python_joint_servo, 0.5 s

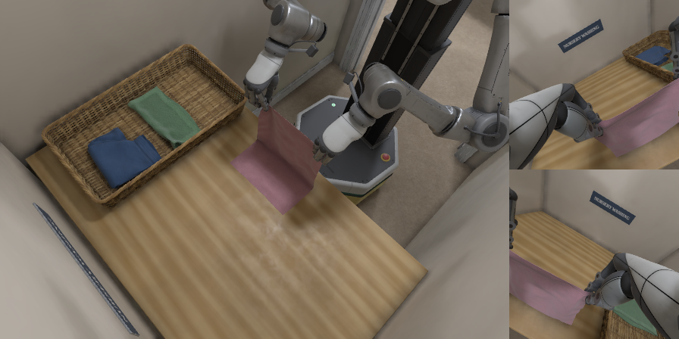R joints 41 20 -53 106 17 -85 64, 623 20 229, -2 14 -99, 99 13 -1, 0, tips 17 42 136, 27 54 136, 6 51 135, -11 51 132. L joints 20 34 -29 121 17 -87 55, 596 224 229, 2 -14 -99, -99 -12 0, 0, tips 17 -40 136, 24 -54 136, 6 -52 136, -11 -51 131. Torso joints 893. Base. Camera 1070 496 1089, -31 -34 -89, -80 60 6
right.servo_j([0.715, 0.343, -0.920, 1.848, 0.295, -1.483, 1.124])
right.gripper.move(0.000)
right.move_thumb(0.017, 0.042, 0.136)
right.move_index(0.027, 0.054, 0.136)
right.move_middle(0.006, 0.051, 0.135)
right.move_ring(-0.011, 0.051, 0.132)
left.servo_j([0.342, 0.597, -0.505, 2.119, 0.299, -1.519, 0.962])
left.gripper.move(0.000)
left.move_thumb(0.017, -0.040, 0.136)
left.move_index(0.024, -0.054, 0.136)
left.move_middle(0.006, -0.052, 0.136)
left.move_ring(-0.011, -0.051, 0.131)
torso.move(0.893)
base.move(0.000, 0.000, 0.000)

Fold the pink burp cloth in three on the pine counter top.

right.servo_j([0.726, 0.326, -0.922, 1.749, 0.294, -1.404, 1.104])
right.move_thumb(0.020, 0.064, 0.128)
right.move_index(0.022, 0.041, 0.131)
right.move_middle(0.006, 0.045, 0.132)
left.servo_j([0.358, 0.584, -0.511, 2.028, 0.295, -1.449, 0.940])
left.move_thumb(0.020, -0.063, 0.127)
left.move_index(0.022, -0.042, 0.131)
left.move_middle(0.006, -0.046, 0.132)
left.move_ring(-0.011, -0.052, 0.131)
